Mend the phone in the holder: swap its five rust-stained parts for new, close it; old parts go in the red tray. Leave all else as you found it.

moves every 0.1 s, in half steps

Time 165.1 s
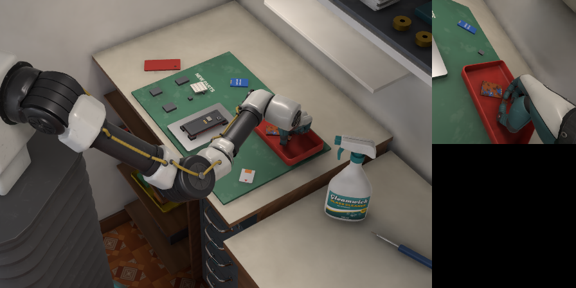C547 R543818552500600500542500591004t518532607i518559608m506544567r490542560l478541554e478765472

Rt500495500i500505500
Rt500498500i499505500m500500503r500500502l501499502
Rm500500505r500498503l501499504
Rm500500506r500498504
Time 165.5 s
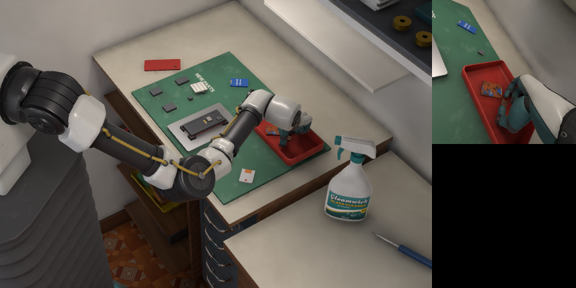C547 R543818552500600500542500591010t518528607i518564608m506543568r490542561l478540555e478765472

Rr500498503l500499504
R498494498m500500503r500500502l500500502
R498490498r500500502
R498482498i500499499
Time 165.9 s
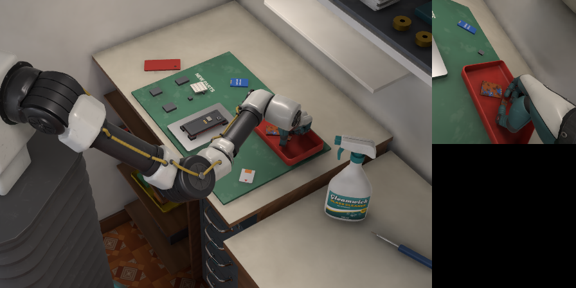C547 R543818552500600500542500591010t518529607i517565608m507543574r490540565l478539559e478765472

R498478500l500500501
R498482500
hold
hold
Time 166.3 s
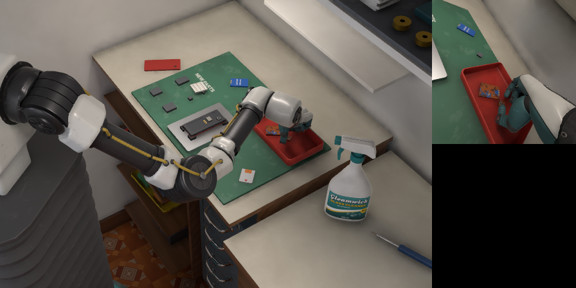C547 R543815552500600500542500591009t518529607i518564608m507543574r490540566l478539560e479764471

hold
hold
hold
R498494498
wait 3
R488480502500502500500t499502499
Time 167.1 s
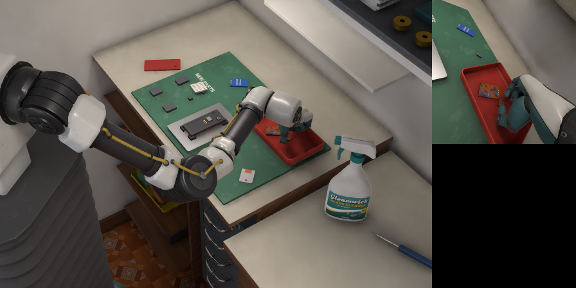C547 R543815552500600500542500591009t518529607i518564608m507543574r490540566l478539560e479764471

R475464506500506500500t500503498i501498499m500500499l501500499
R447460514500516500500t499503499i500497500m499500500l501500500
R422470521500526500500t500501499i500498499l501500499
R403480526500532500500t500503499i500497499m500500497r500501498l500500498
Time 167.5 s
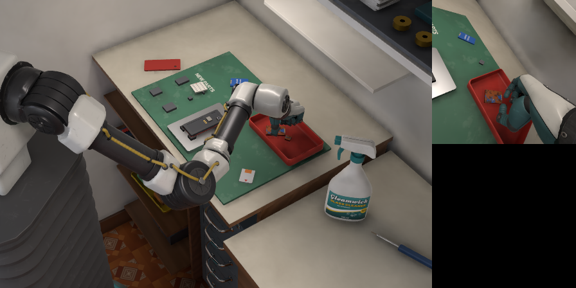C547 R537810554500600500548500588006t517532606i518562607m506543574r490540566l479539559e477766467

R395484529500536500500t500499500i500499500m500500501r500501500l500499500
R393486529500536500500t500501500i500498500m500500499r500501499l500500499
R393488531500536502500t500499501i500500501m500500502r500500501l500500501
R399492528500534500500t500503499i500498499m500501499r500500499l500501499
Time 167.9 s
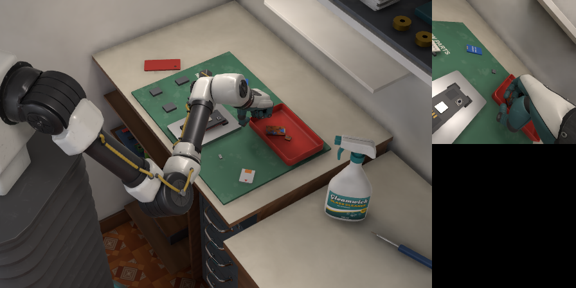C547 R515807560500600500569500573004t517533605i518561607m506543573r490541565l479539558e464778472

R409496527500532500500t500500501i500501501m500501502r500500501l500500501
R426500521500526500500r500500501
R442500516500520500500
R457502510498514500500
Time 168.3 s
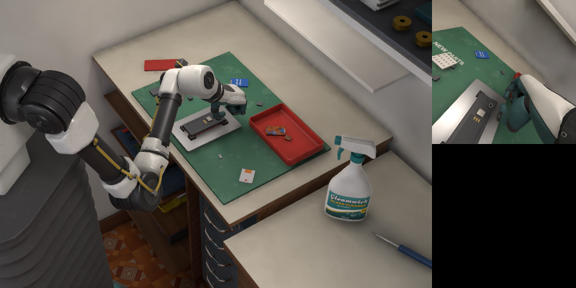C547 R500807564500600501581500559004t517533606i518562608m506544574r490540566l478539559e446786482

R469502508498510500500t500499500
R480500505
hold
hold
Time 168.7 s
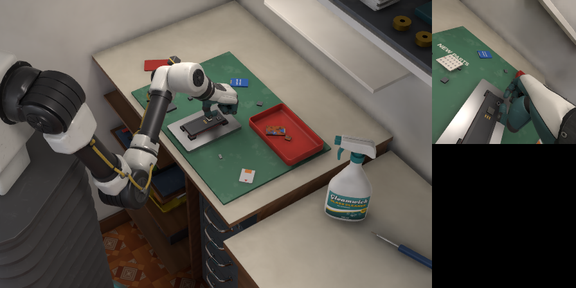C547 R496807565500600500584500555005t517532606i518562608m506544574r490540566l478539559e441788485

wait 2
R498498500
hold
R498500500
hold
R498498500
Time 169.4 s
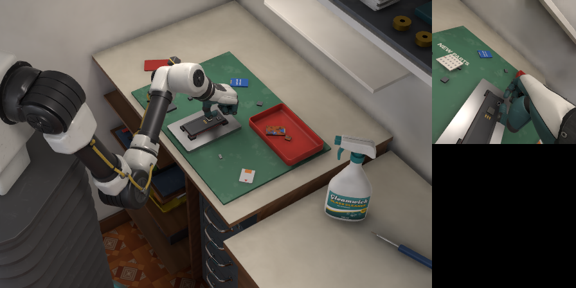C547 R496808565500600500583500555005t517532606i518562608m506544574r490540566l478539559e441788485

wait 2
R498506500
R498516500
R498522500
R498518500
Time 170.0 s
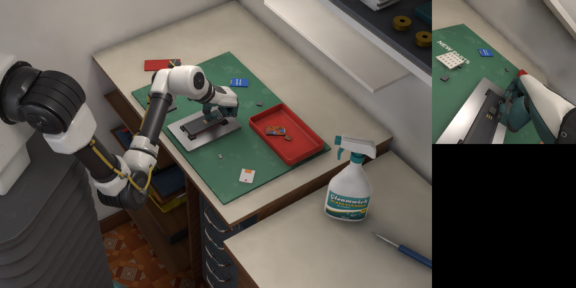C547 R497811565500600500583500555005t517532606i518562608m506544574r490540566l478539559e440788485

R498512500
R498508500
hold
hold
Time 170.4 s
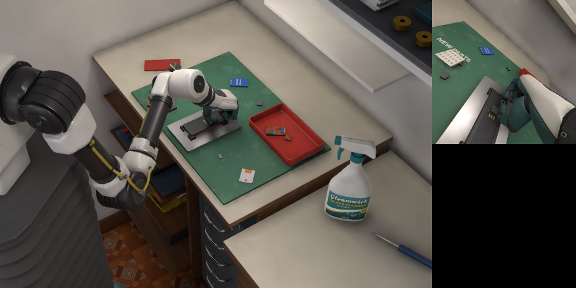C547 R497813565500600500583500555005t517532606i518562608m506544574r490540566l478539559e440788484

hold
Rt500505500i500495500
hold
Ri500495500
Rt500498500i500495500
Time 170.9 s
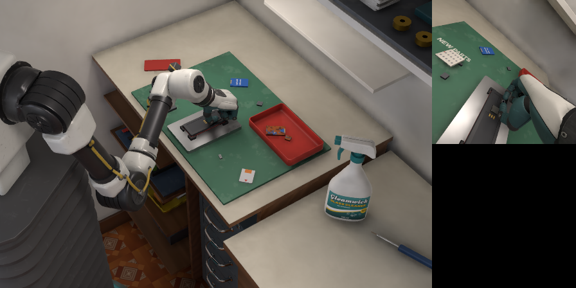C547 R496813565500600500583500555001t517535607i518557608m506544574r490540566l478539559e440788484

Ri501495500
Rt500499499i500499499
Rt501503498i501498498m500500498r500500499l501500499
Rt501504498m500500497r500500497l501500497
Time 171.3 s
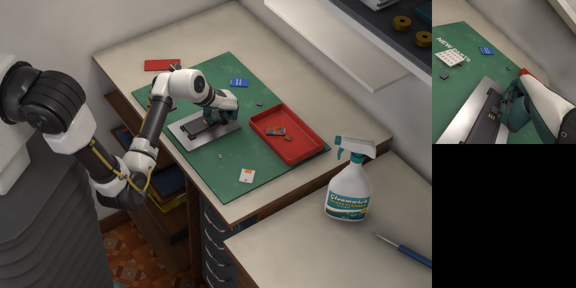C547 R497813565500600500583500555001t517534606i519556607m506544573r490540565l479539559e440788484

Ri500497499m500500497
R498494500i500497499m500500497r500500497
R498488500m500500497r500500497l500500498
R498482500m500500497
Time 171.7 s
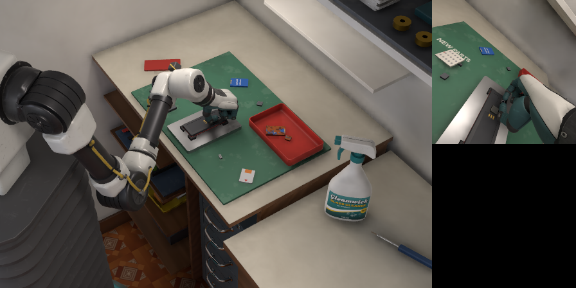C547 R497812565500600500583500555001t518534606i519556608m506544570r490540562l479539556e440788484

R498476500
R498474500t500502499m500500497r500501498l500501499
R498476500m500500498l500501499
Rm500500499
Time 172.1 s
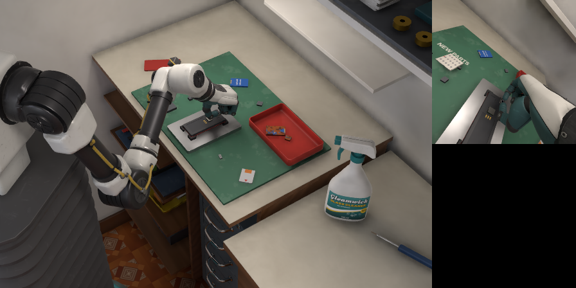C547 R497808565500600500583500555001t518534606i519556608m506544567r490541559l479540554e441788485

Rt499501499m500500501
Rr500500501
hold
R499498496
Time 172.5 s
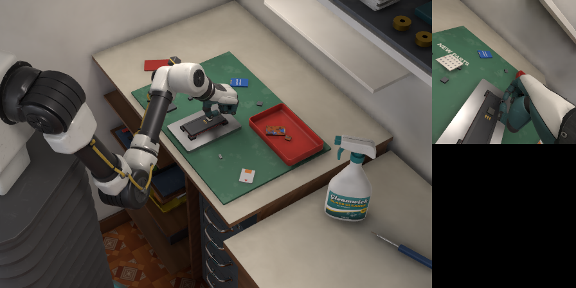C547 R497808565500600500583500555001t517534606i519556608m506544567r490541560l479540554e441788485

R506502485500498500500
R516506469500494500500
R526514454500492500500
R529522447500492500500
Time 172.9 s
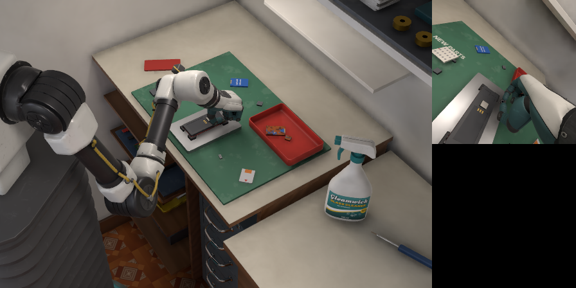C547 R500810559500600500581500558001t517534606i519556608m506544567r490541560l479540554e446787478

R526524454502494500500
R519524465502494500500
R511522480
R505522489
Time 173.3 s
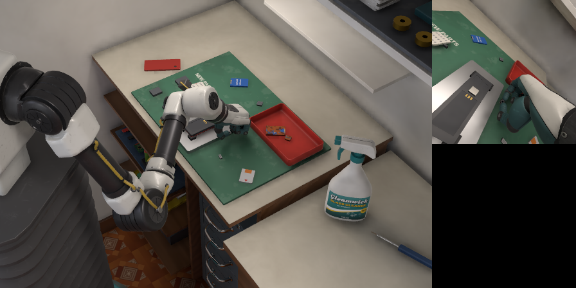C547 R504815553500600500579500561001t517534606i519556608m506544567r490541560l479540554e452784466

R501518496
R500516498
R500512498
R500508498
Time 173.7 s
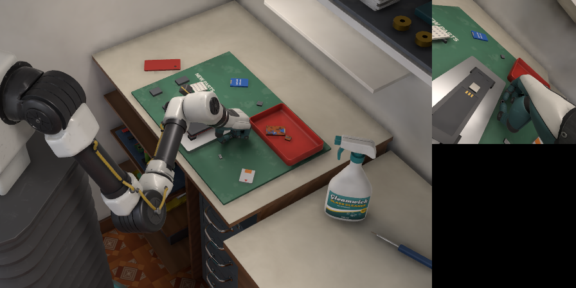C547 R504819552500600500579500561001t517534606i519556608m506544567r490541560l479540554e451784465

hold
hold
hold
Rt500501500i500499499
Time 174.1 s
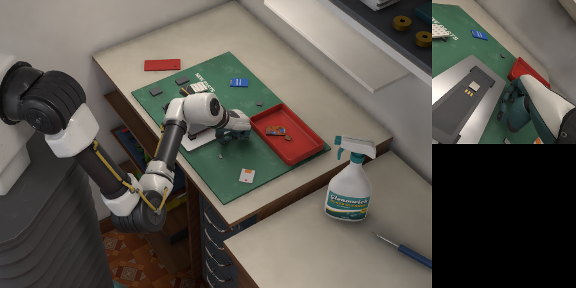C547 R505819552500600500579500561001t517534606i519556608m506544567r490541560l479540554e451784465

Rt501500500i500499500
Rt500498500i500502500
Rt500495500i500505500
Rt499490500i498512500m500500502r500500501l500500501
